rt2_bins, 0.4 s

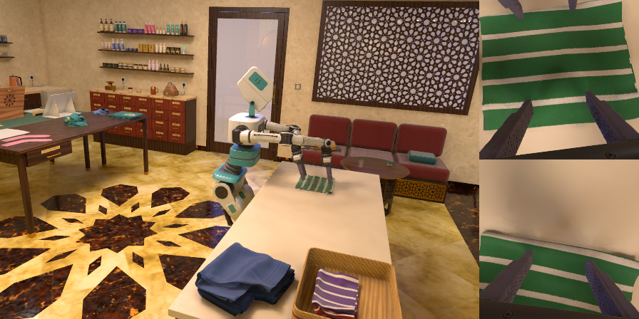R 662 -68 49, 24 0 -97, 0 -100 0, 86. L 485 -69 47, 37 0 -93, 0 -100 0, 86. Base. Camera 628 -2376 857, -24 92 -30, 96 27 5

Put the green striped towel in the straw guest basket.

0 129 129 122 128 128 128 84 129 128 123 128 128 128 83 128 128 128
